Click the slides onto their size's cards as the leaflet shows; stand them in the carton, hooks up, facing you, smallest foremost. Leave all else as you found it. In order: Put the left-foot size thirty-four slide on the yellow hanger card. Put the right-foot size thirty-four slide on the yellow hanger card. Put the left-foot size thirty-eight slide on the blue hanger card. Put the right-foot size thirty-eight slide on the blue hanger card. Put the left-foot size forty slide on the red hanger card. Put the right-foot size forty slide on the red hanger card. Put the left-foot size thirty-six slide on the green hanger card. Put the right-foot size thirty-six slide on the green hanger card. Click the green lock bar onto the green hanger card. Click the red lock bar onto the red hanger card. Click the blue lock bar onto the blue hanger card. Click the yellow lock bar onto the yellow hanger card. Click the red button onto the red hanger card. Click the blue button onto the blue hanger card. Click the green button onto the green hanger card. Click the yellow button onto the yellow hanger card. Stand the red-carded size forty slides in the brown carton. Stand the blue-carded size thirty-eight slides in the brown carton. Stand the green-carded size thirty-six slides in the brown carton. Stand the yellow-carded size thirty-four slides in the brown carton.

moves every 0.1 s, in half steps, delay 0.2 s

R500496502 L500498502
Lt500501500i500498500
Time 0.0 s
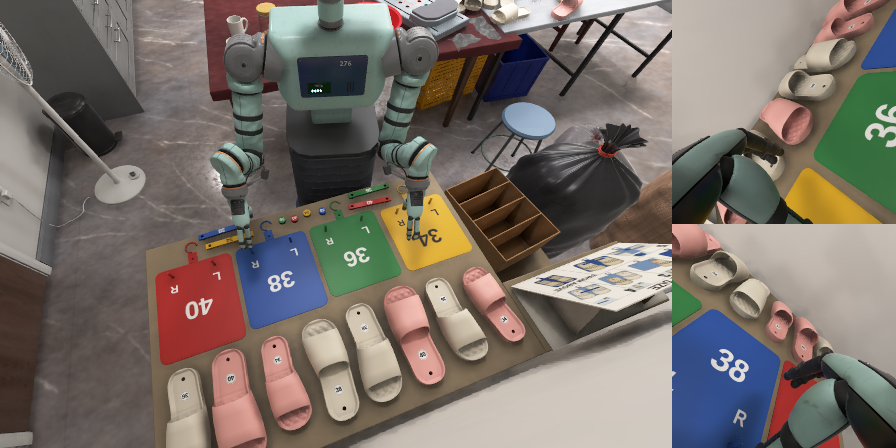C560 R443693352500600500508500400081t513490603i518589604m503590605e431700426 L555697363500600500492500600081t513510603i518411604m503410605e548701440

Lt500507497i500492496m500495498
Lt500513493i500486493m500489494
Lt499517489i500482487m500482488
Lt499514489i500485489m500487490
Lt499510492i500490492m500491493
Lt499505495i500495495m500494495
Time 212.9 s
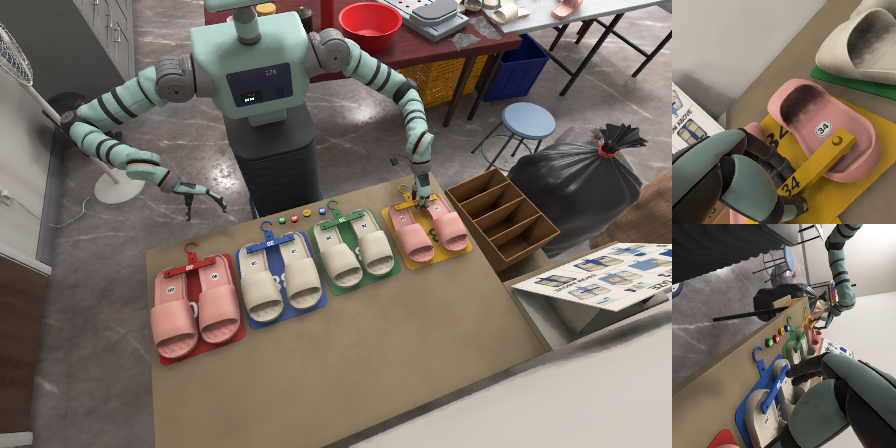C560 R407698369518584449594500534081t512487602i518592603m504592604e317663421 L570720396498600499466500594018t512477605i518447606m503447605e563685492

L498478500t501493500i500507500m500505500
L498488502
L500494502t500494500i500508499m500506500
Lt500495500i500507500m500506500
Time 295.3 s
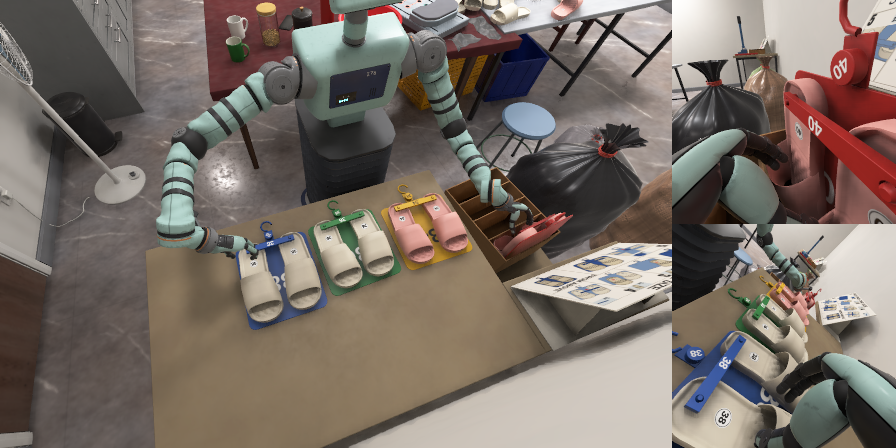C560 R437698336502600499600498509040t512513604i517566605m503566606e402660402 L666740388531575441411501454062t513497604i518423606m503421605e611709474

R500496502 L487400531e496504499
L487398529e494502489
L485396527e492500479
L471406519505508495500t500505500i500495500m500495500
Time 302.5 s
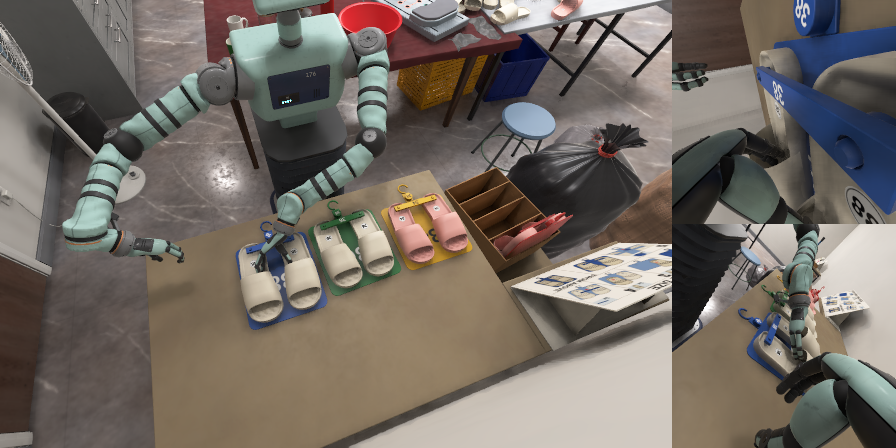C560 R389698333502600499600498509040t512513604i517566605m503566606e358659401 L460720333527560424594500534080t512507604i517414605m503414605e528667413

Lt500494500i500503500m500505500
Li500503500
Lt500495500i500504500m500505500
Lt500495500i500504500m500505500
Lt500494500i500504500m500505500
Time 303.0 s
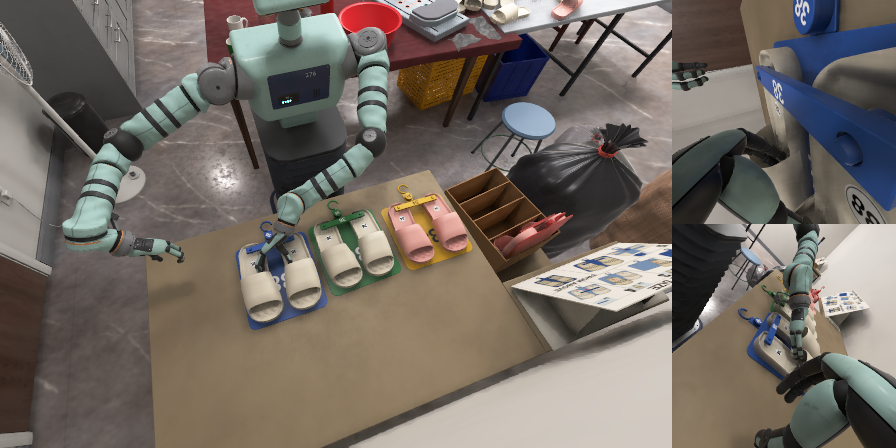C560 R389698333502600499600498509040t512513604i517566605m503566606e358659401 L460720333527560424594500534072t513502604i517417606m503418605e528667413

Lt500495500i500503500m500505500
Lt500495500i500503500m500505500
Lt500495500i500503500m500505500
Lt500495500i500503500m500502500
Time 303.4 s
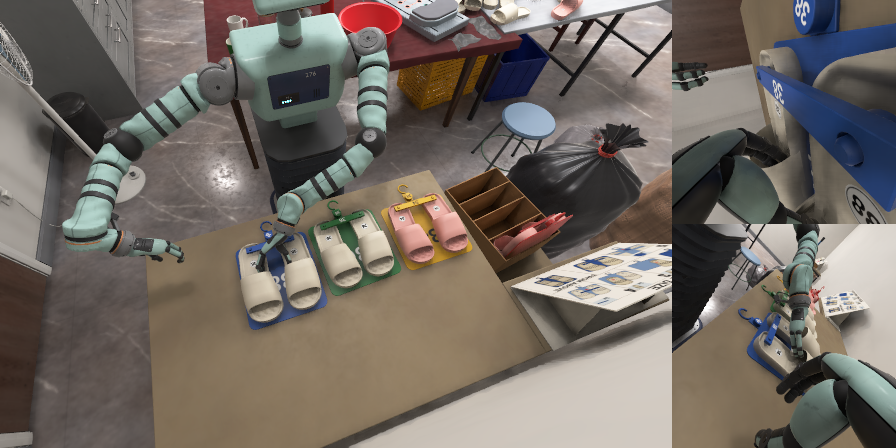C560 R389698333502600499600498509040t512513604i517566605m503566606e358659401 L460720334527560424594500534061t513497604i517422606m503424605e528667413

Lt500495500i500503500m500499500
Lt500501500i500503500m500499500
Lt500501500i501503500
Li501504500
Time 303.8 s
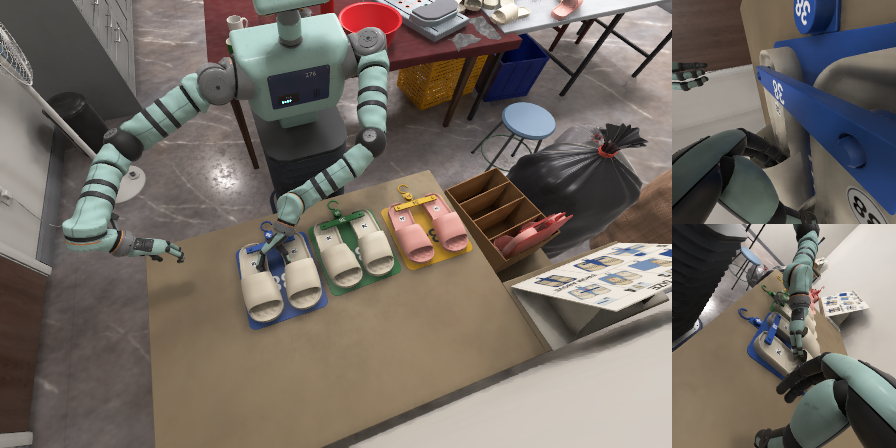C560 R389698333502600499600498509040t512513604i517566605m503566606e358659401 L460720333527560424594500534054t513492604i517426606m503425605e528667413

hold
Li500504500
Lt500495500i500502500m500502500
Lt501481498i499510499m500506499
Lt502466492i499520496m500512498
Lt504458486i499528493m500515497
hold
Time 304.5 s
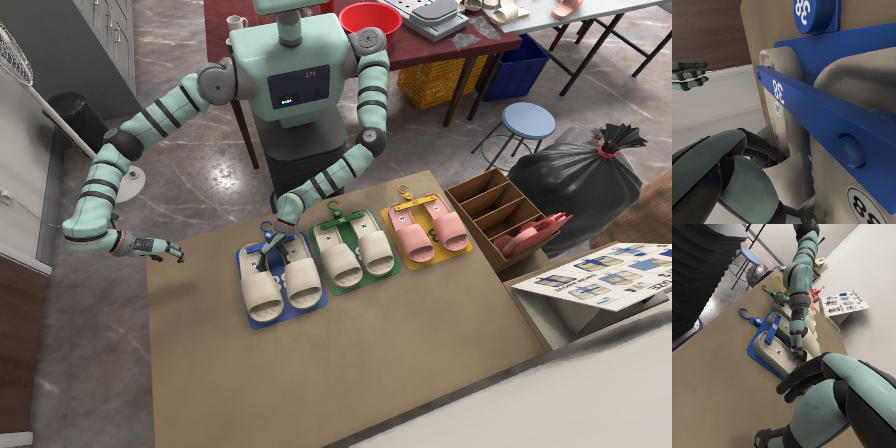C560 R390698333502600499600498509040t512513604i517566605m503566606e358659401 L460720333527560424594500534049t513490604i518430605m503427605e528667413

Lt504458485i499530492m500517497
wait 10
Lt503458484
hold
hold
hold
hold
Lt503459484
hold
hold
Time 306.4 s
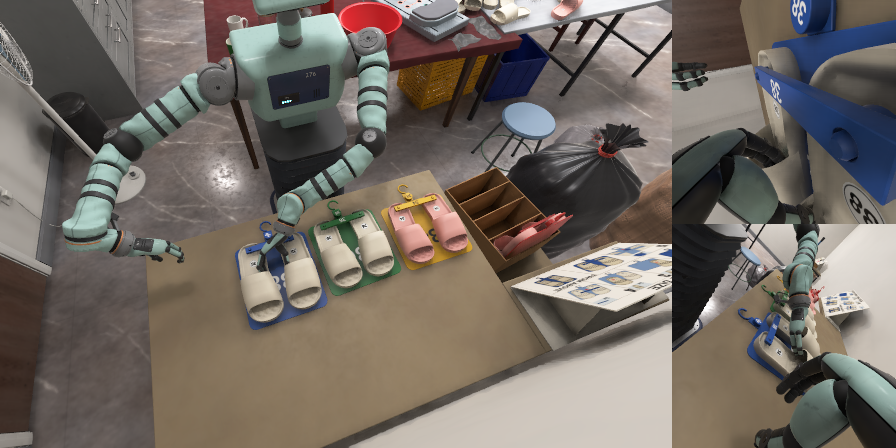C560 R389698333502600499600498509040t512513604i517566605m503566606e357659401 L460720333527560424594500534047t512488604i516430605m503428605e528667413

hold
hold
hold
Lt503459485
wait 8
Li501530492
hold
hold
hold
hold
hold
hold
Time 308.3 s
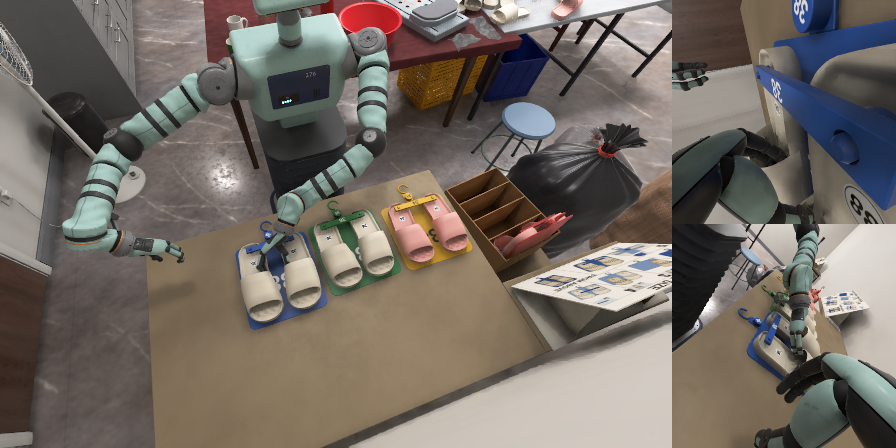C560 R389698333502600499600498509040t512513604i517566605m503566606e357659401 L460720333527560424594500534047t513488604i519431605m504428605e528667413

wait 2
L501492504
L501488504
L503478504
L503468504
L502464502e503472491
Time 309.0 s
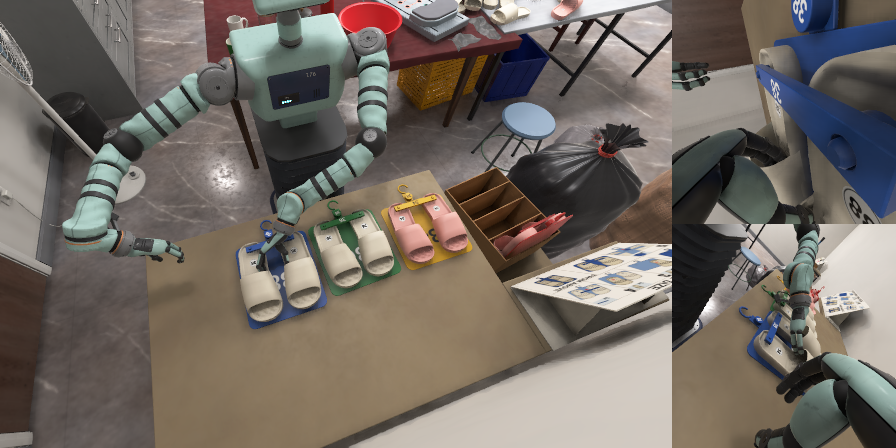C560 R389698333502600499600498509040t512513604i517566605m503566606e358659401 L460718334527560424594500534047t512488604i519431605m504427605e528666413

L500464502e501472492
L501476504
hold
hold
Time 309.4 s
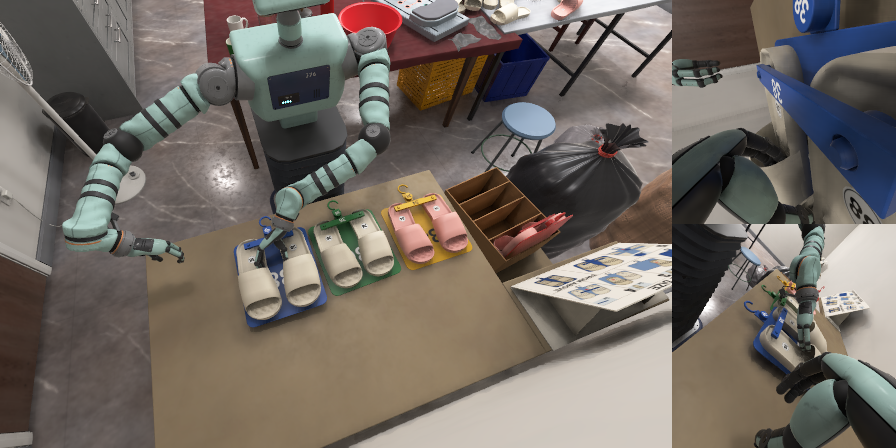C560 R389698333502600499600498509040t512513604i517566605m503566606e357659401 L460712333527560424594500534047t512488604i519431605m504427605e530661411

Lt504459484
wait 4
Lt505459485
hold
Lm499517496
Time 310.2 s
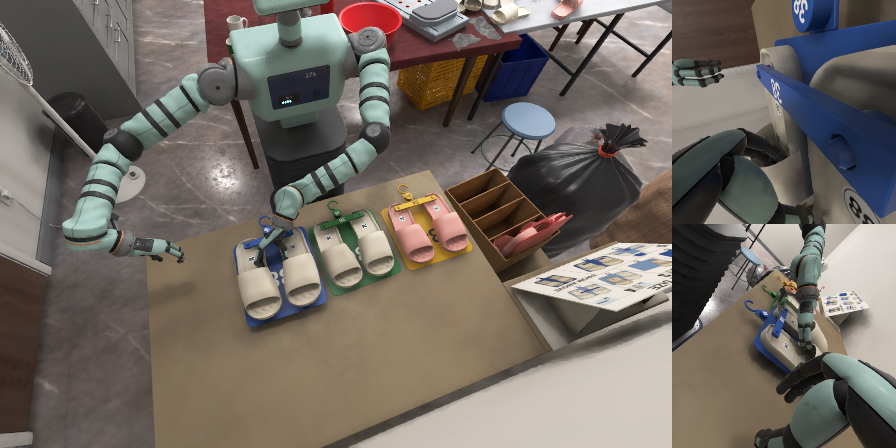C560 R389698333502600499600498509040t512513604i517566605m503566606e357659401 L460712333527560424594500534047t512488604i519431605m504427605e530661411

hold
L501472504
L501440504
L505414503
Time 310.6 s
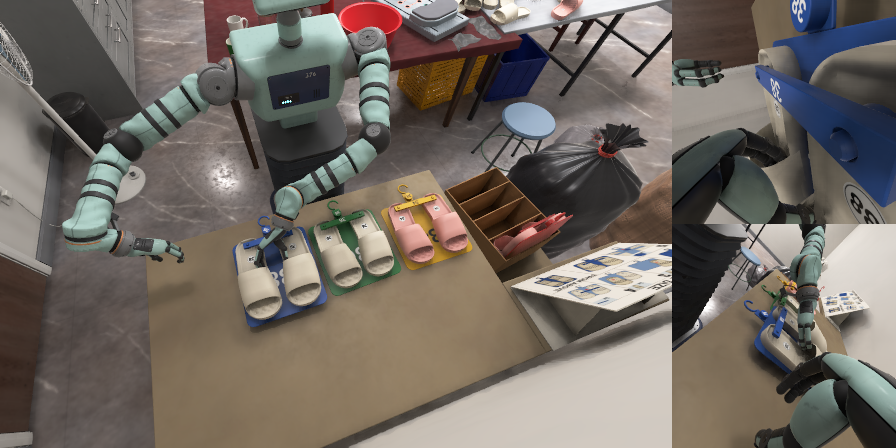C560 R389698333502600499600498509040t512513604i517566605m503566606e357659401 L460711334527560424594500534047t514489604i519431605m504428605e530661411

L511398506499496504500e521436492
L531400513496490511500
L552410519495482515500
L567430524493476519500
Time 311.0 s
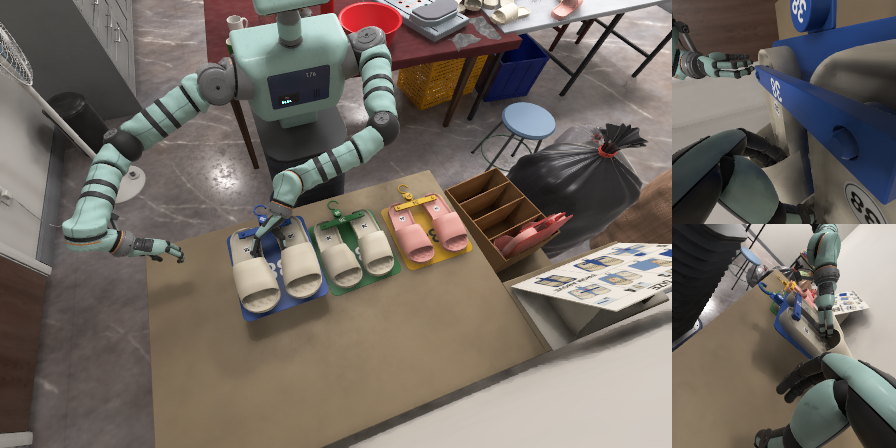C560 R389698333502600499600498509040t512513604i517566605m503566606e357659401 L462693334527560424593503536047t514489604i519431605m504428605e534650409

L576446525492474522500
L578454525490472524500e564514519
L578456527490472524500
L578458527490472524500
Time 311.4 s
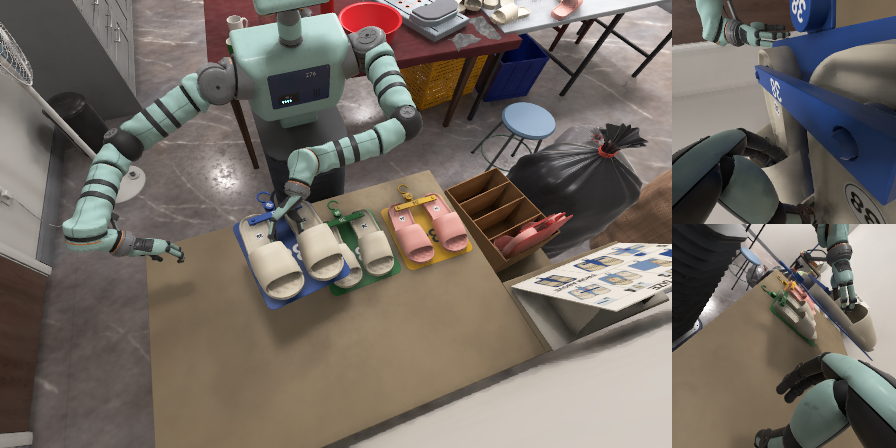C560 R390698333502600499600498509040t512513604i517566605m503566606e358659401 L477679339531560426584519551047t514489604i519431605m504428605e549648412

L578458527490472524500
L578462527490472524500e548518528
L578464527490472522500e544516529
L578466527490472522500e542520529
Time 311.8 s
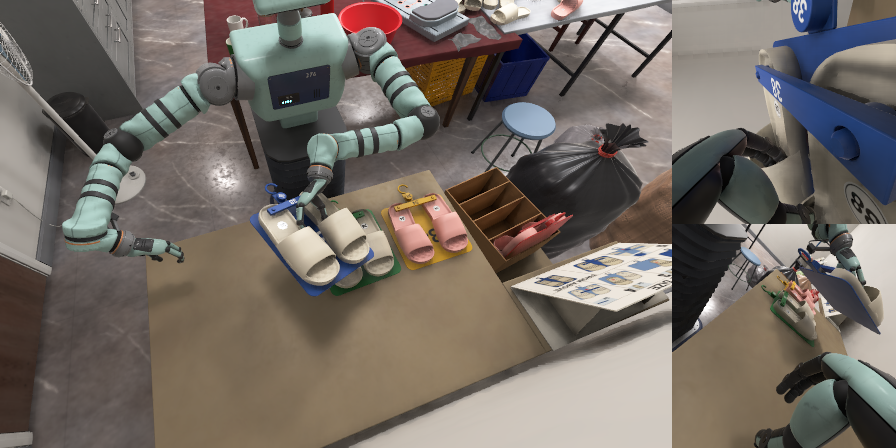C560 R389698333502600499600498509040t512513604i517566605m503566606e357659401 L494671345535561429567537564047t514489604i519431605m504428605e562652418

L578468527490470524500t503458484e540522529
L578470527490470524500e536520530
L578468527490472524500
L578470529490472524500
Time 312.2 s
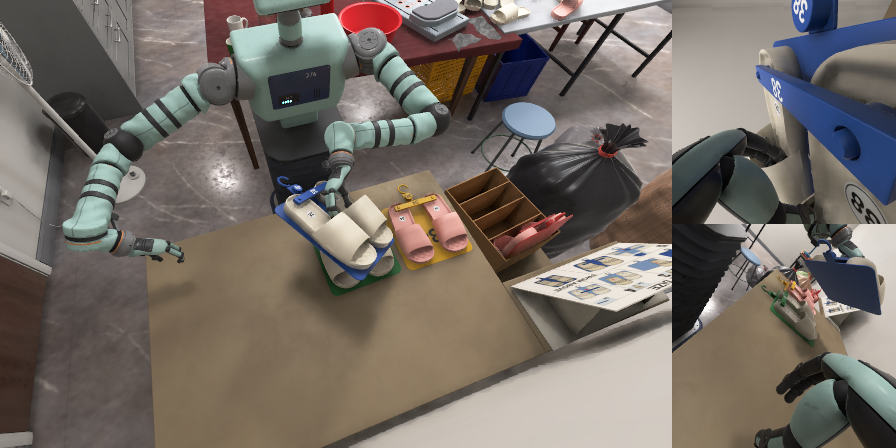C560 R390698333502600499600498509040t512513604i517566605m503566606e358659401 L510664350538563432545552573047t514489604i519431605m504428605e572656424

L578472529490472522500
L578472527490472522500e528516532
L578474527490470524500e526512532
L578476527490470524500
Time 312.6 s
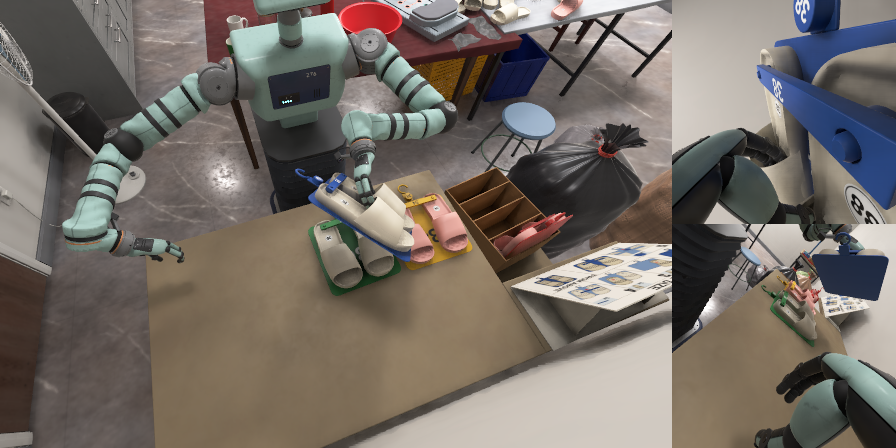C560 R390698333502600499600498509040t512513604i517566605m503566606e358659401 L527658356540565435520563575047t513489604i519431605m504428605e580661432

L580474528490472522500
L578476529490472522500
L580478526490472524500e520512531
L578480527490472524500e519508529
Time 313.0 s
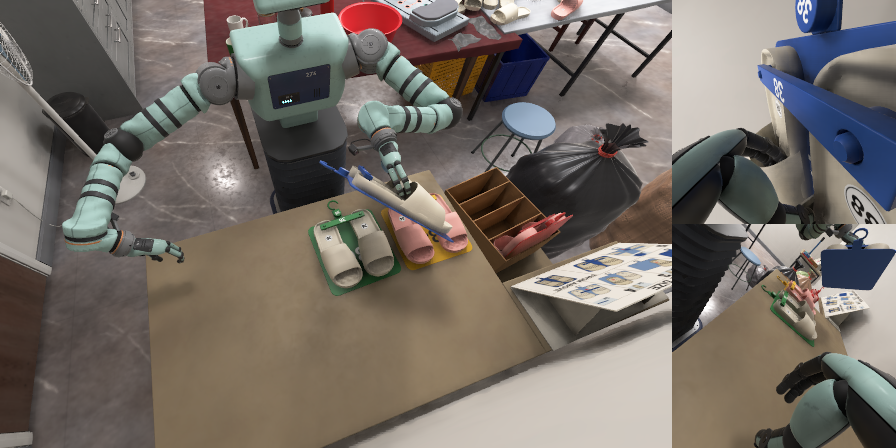C560 R389698333502600499600498509040t512513604i517566605m503566606e358659401 L544653361541568439492569572047t513489604i519431605m504428605e585664440

L578480529490470522500e517510529
L578482529488470523500
L580486528488472524500
L580488528490472524500
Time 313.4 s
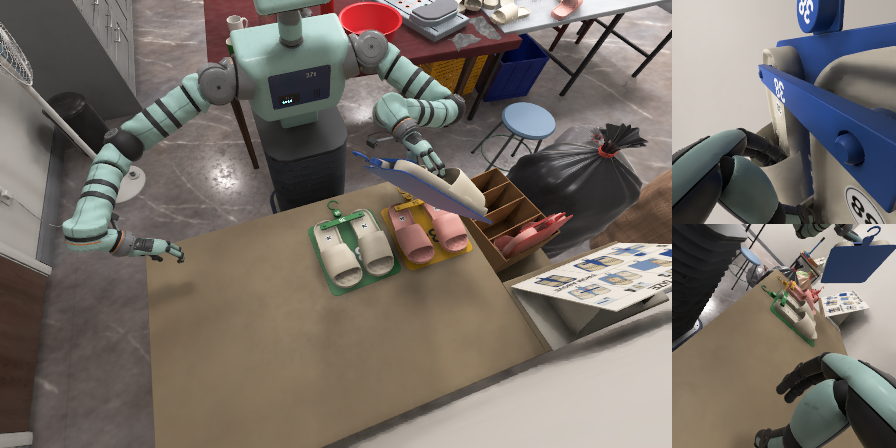C560 R390698333502600499600498509040t512513604i517566605m503566606e358659401 L561650367541571442466571562047t512489604i519431605m504428605e590666447

L578488529490470522500e509510525
L578490529490470522500t505458484e509508525
L580492526490472522500e508510523
L578494527488472523500i498530492e506512521
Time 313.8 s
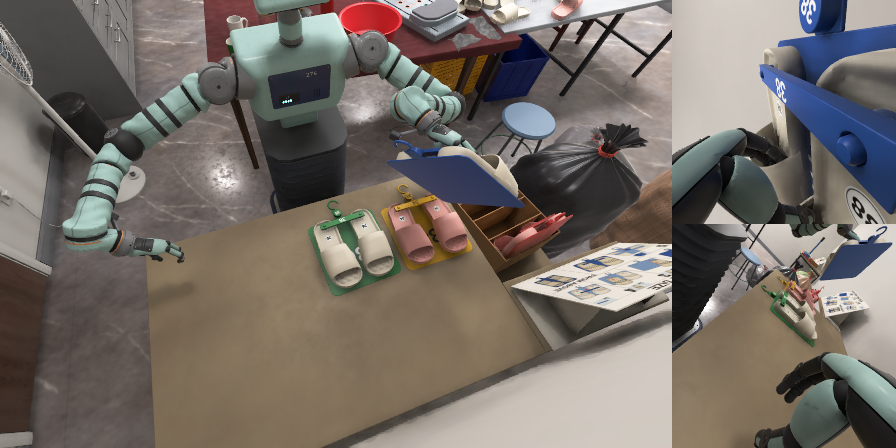C560 R390698333502600499600498509040t512513604i517566605m503566606e358659401 L578648373540573445442567547047t512489604i519431605m504428605e592669454

L578496529488470524500e506512519
L578498529488470524500t506458484
L580502528490472522500
L578504529490472522500
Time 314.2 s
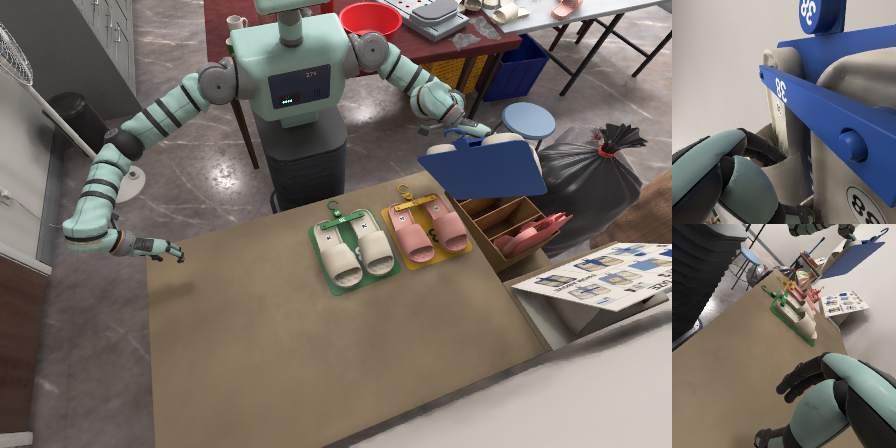C560 R390698333502600499600498509040t512513604i517566605m503566606e358659401 L595647378537576447423557528047t512488604i518431605m503428605e594671459

L578504529488472523500m501516497e502506514
L578506529488472523500e504502513
L579506531490472522500t504458484e502502510
L579510531490470522500e501502506
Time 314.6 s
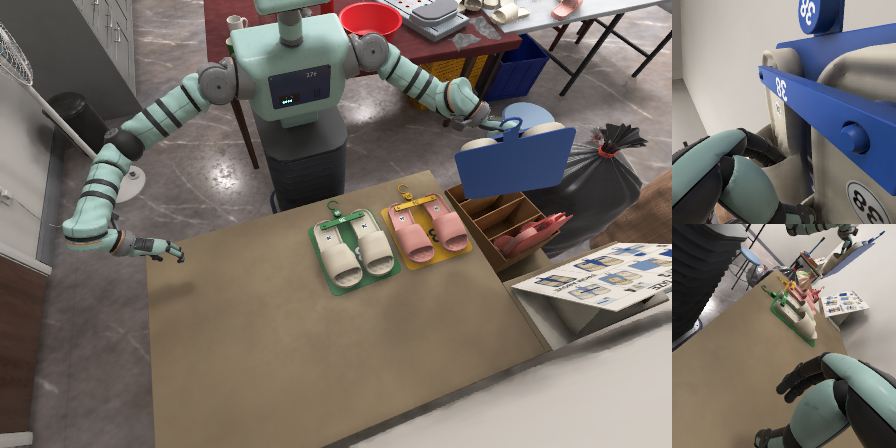C560 R390698333502600499600498509040t512513604i517566605m503566606e358659401 L612649384534578448410544507047t513489604i517431605m503428605e594673462

L578514529488470523500
L576516529488472523500
L576518529487472521500
L576520529487472521500
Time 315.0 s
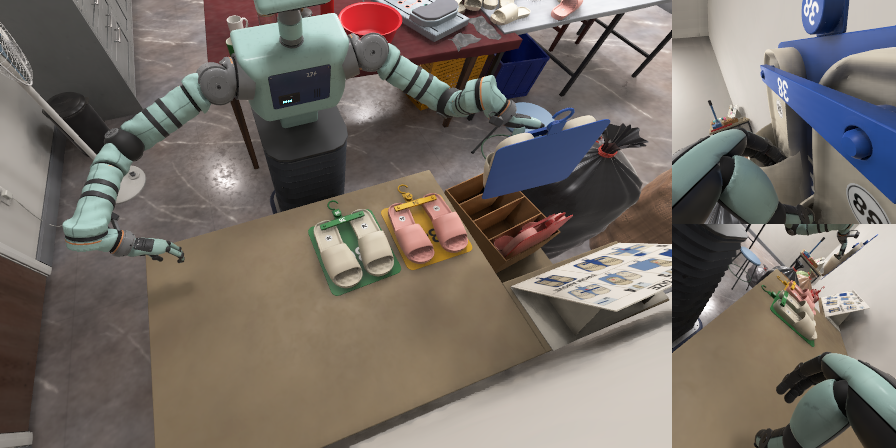C560 R390698333502600499600498509040t512513604i517566605m503566606e358659401 L629652389531580448405527484046t512488604i518431605m504428605e595674464

L578520529490472522500e504488501
L574518527489474520500e506482499
L566516527489476518500e505484495
L542512519492482514500e503488493
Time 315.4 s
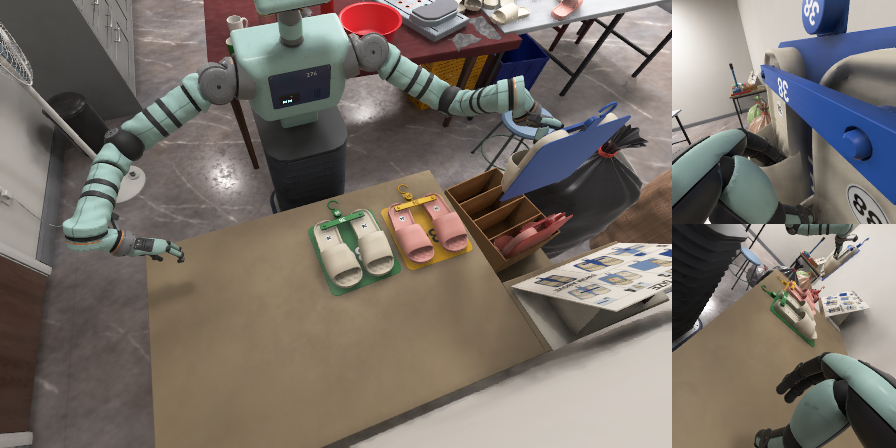C560 R390698333502600499600498509040t512513604i517566605m503566606e358659401 L646657395528580448407509463046t512488604i518431605m504428605e595673465

L516502509
hold
hold
L498496502t506458484
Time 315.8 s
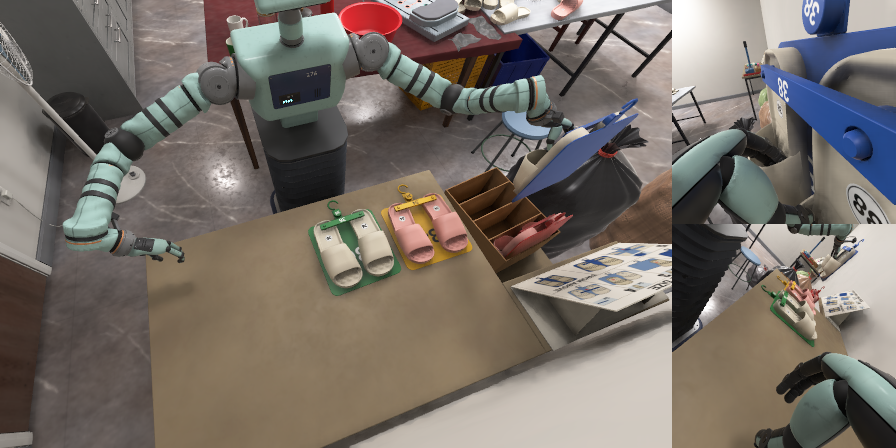C560 R390698333502600499600498509040t512513604i517566605m503566606e358659401 L654659398527580447411500454046t512488604i518431605m504428605e596670464

hold
hold
Lm499516497
hold
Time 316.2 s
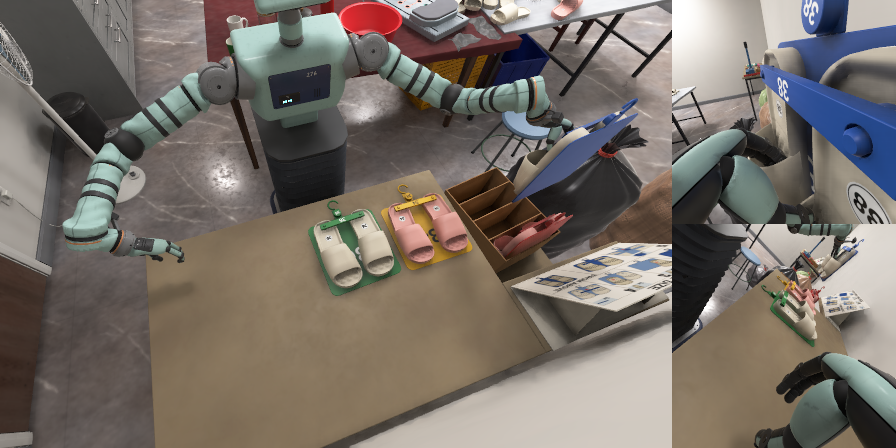C560 R390698333502600499600498509040t512513604i517566605m503566606e358659401 L654660398527580447411500454047t513488604i518431605m504428605e596670464

hold
hold
Lt504458484
hold
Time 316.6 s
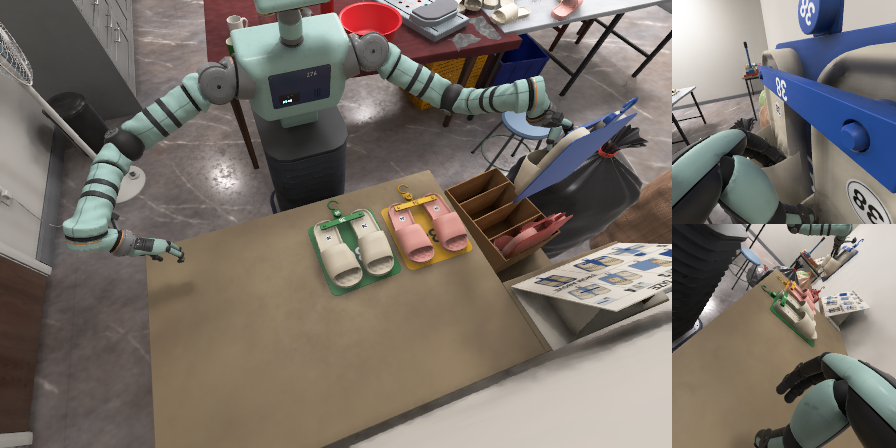C560 R390698333502600499600498509040t512513604i517566605m503566606e358659401 L654660398527580447411500454047t513489604i517431605m503428605e596670464

hold
hold
Lm501516497
hold
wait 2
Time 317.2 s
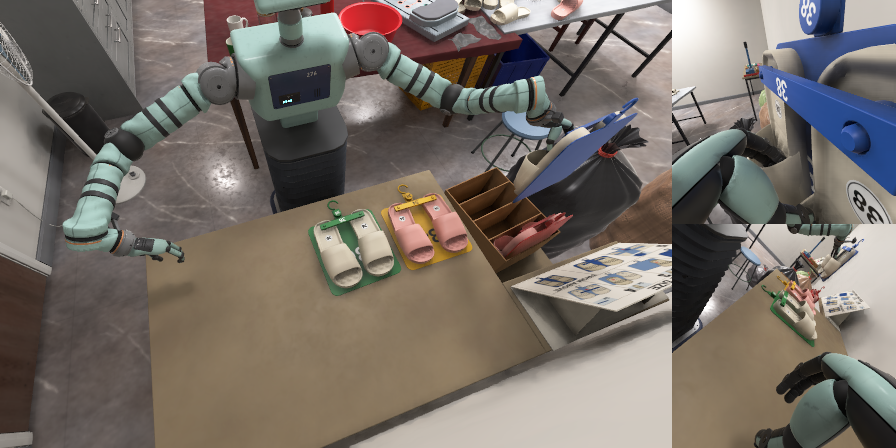C560 R390698333502600499600498509040t512513604i517566605m503566606e358659401 L654660398527580447411500454047t513488604i517431605m503428605e596670464

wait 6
B500501500
B500509500
B501519501
B502522501
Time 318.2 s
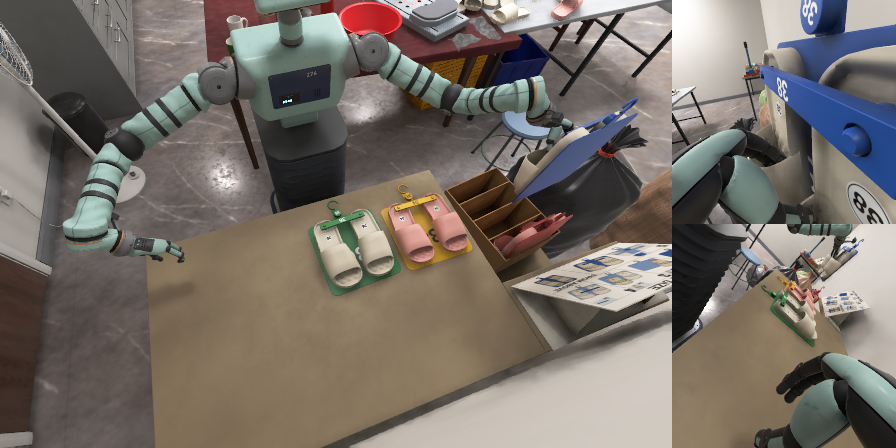C560 R390698333502600499600498509040t512513604i517566605m503566606e358659401 L654659398527580447411500454047t513488604i517431605m503428605e596670464

B501514501
hold
hold
Lm500516497
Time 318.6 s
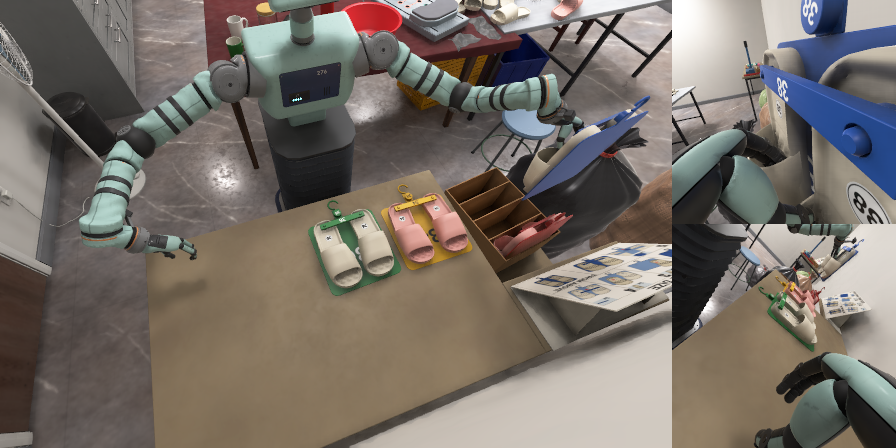C560 R399697336501600499600499509040t512513604i517566605m503566606e365659402 L663661401527580447411499454046t513488604i517431605m503428605e603670467

hold
Lt504458484
hold
hold
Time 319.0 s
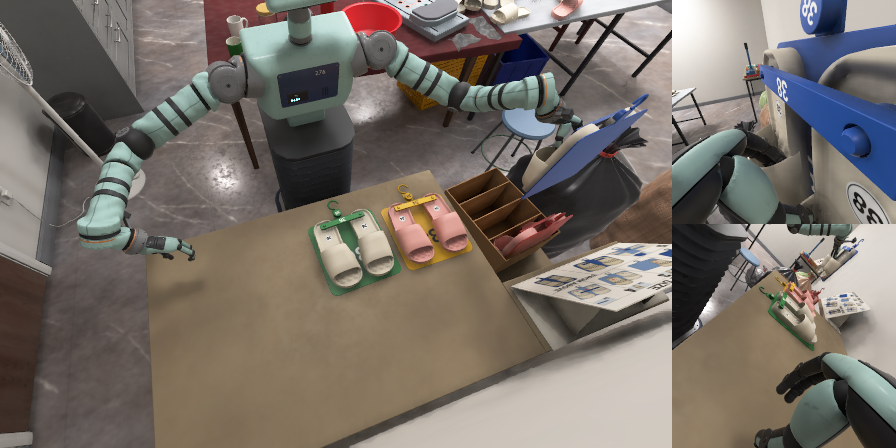C560 R396698335502600499600498509040t512513604i517566605m503566606e365659402 L660659400528580447411501454047t513488604i517431605m503428605e603670467

hold
hold
L496494503
hold
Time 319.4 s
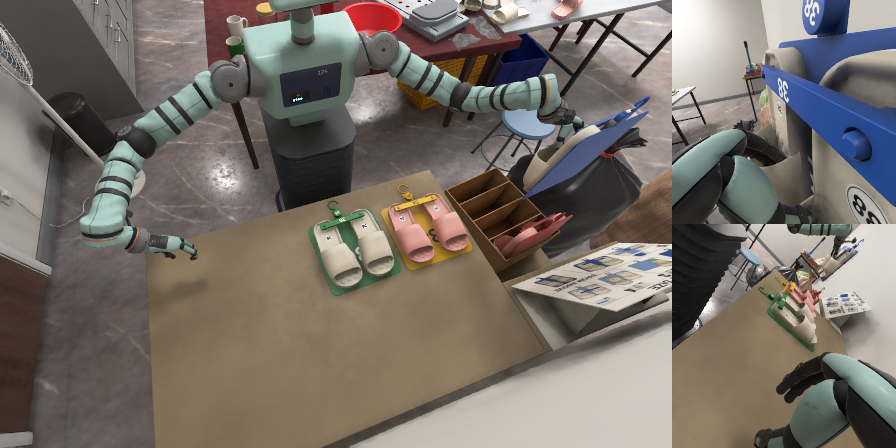C560 R398698335502600499600499509040t512513604i517566605m503566606e365659402 L662660400527580447411500454046t512488604i517431605m503428605e603670467

L500498502
L499518504
L495548507498500498500
L494574509
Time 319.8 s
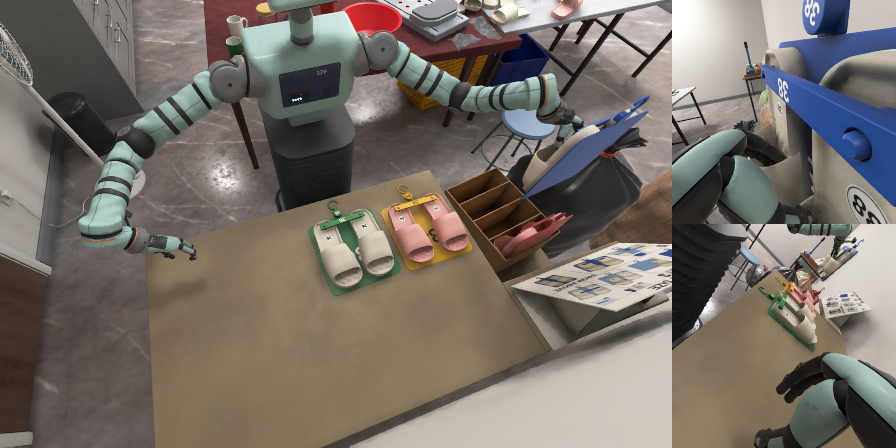C560 R397698335502600499600498509040t512513604i517566605m503566606e365659402 L661660400528580447411500454046t512488604i517431605m503428605e603670467

L492590510496498499500
L492598510e487544543
L492600510496500499500e487538543
L494598509495500497500t506459484e484536537
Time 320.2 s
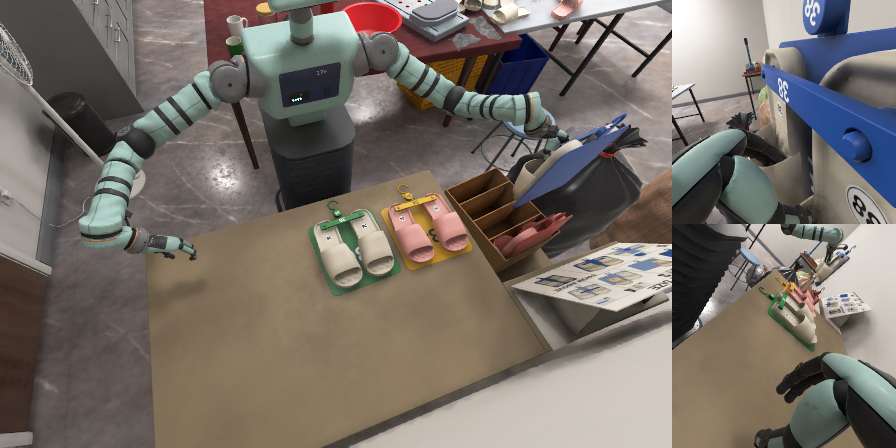C560 R397698335502600499600498509040t512513604i517566605m503566606e365659402 L660675401529579446412500453046t512488604i517431605m503428605e601679473

L494596509496500499500e483534529
L495594507e484530521
L496588503498500498500e486524511
L500582500e487518504
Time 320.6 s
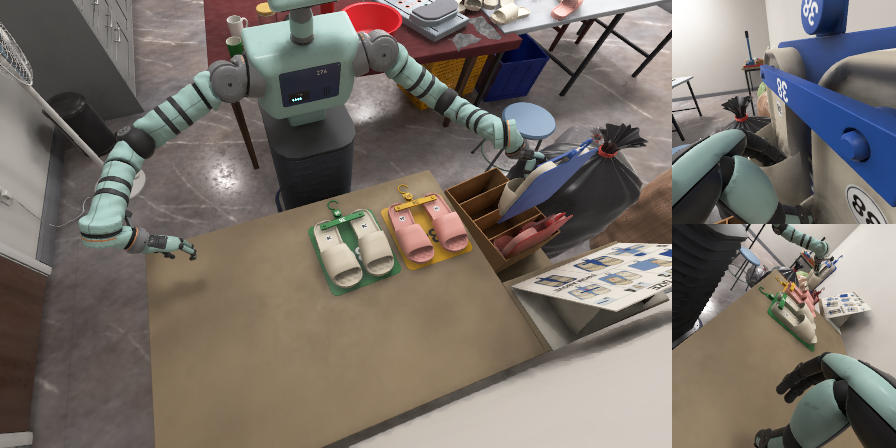C560 R397698335502600499600498509040t512513604i517566605m503566606e365659402 L659698402530577444412500453047t512488604i517431605m503428605e598687482

L502578498e487516496
L502574498e488514490
L501568496e489512486
L503564495
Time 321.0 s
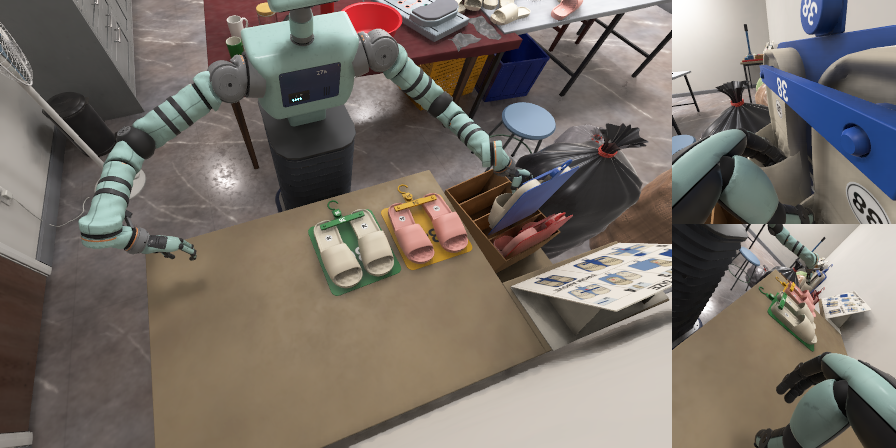C560 R397698335502600499600498509040t512513604i517566605m503566606e365659402 L659718402530576443412500453046t513488604i517431605m503428605e595692484

L501566496
L501564496
L502564498
L500562500
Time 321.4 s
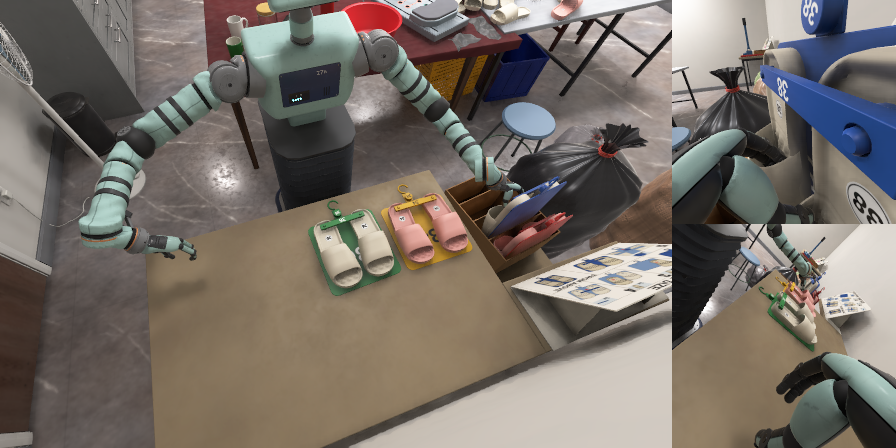C560 R397698335502600499600498509040t512513604i517566605m503566606e365659402 L660734400530577443412500453046t513488604i517431605m503428605e592695481

L500558500
L500546500
L498532500
L498514502
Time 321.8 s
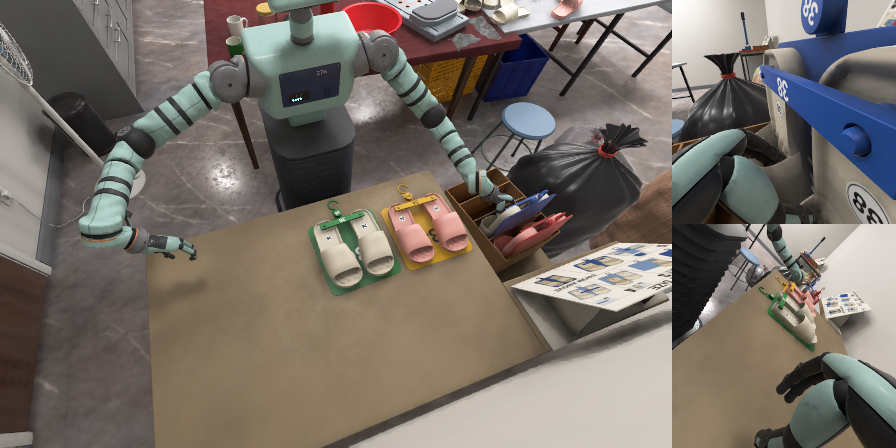C560 R397698335502600499600498509040t512513604i517566605m503566606e365659402 L660749400530576443412500453046t513488604i517431605m503428605e589697475

L499506504
hold
hold
hold
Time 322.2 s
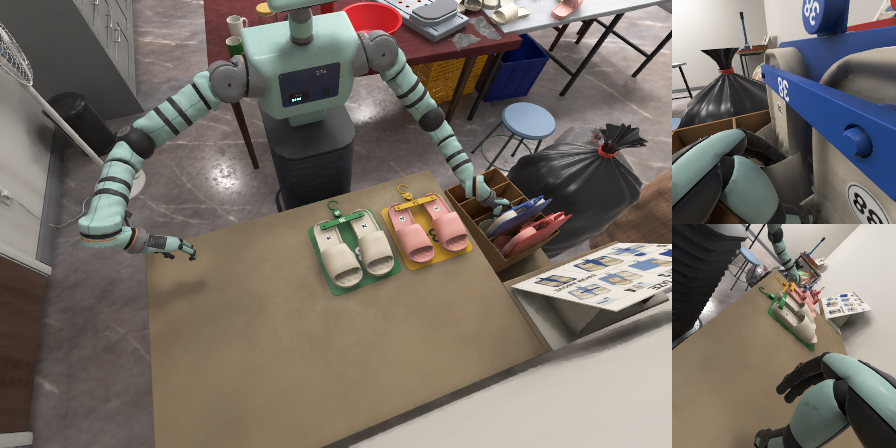C560 R397698335502600499600498509040t512513604i517566605m503566606e365659402 L660754399530577444411501454046t513488604i518431605m504428605e587697472

hold
L499498504t502475495i500517498m499509499
Lt500498500i500502500m500501500
L499498504t500501500i500499500m500499500
Lt500501500i500499500m500499500
Lt500501500i500498500m500498500
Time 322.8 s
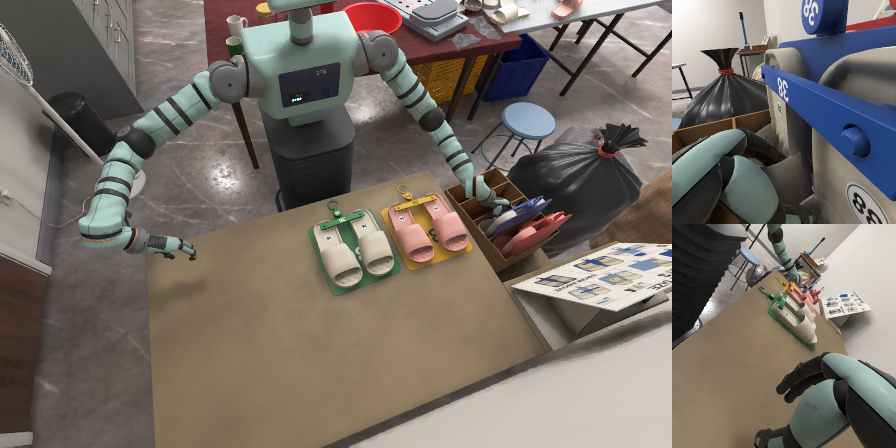C560 R397698335502600499600498509040t512513604i517566605m503566606e365659402 L660754399530577444411501454048t512489604i518430605m504427605e587697472

Lt500501500i500498500m499498500
Lt501509499i500492500m499492500
Lt501509500i500492500m498489500
Lt500506500m498489499
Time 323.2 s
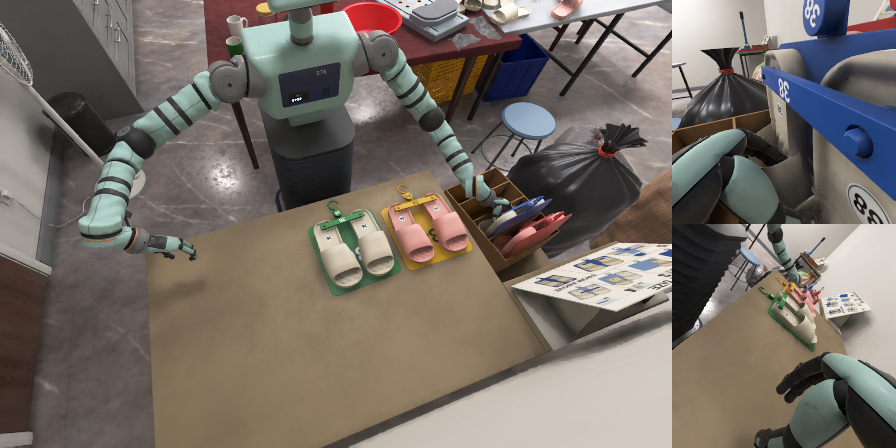C560 R397698335502600499600498509040t512513604i517566605m503566606e365659402 L660754400530577444411501454053t512492604i518427605m505425605e587698473

L496486513m498492499e507498517
L489462530t500499500e513500550
L482436544i500501500
L476416549i500502500m498500500
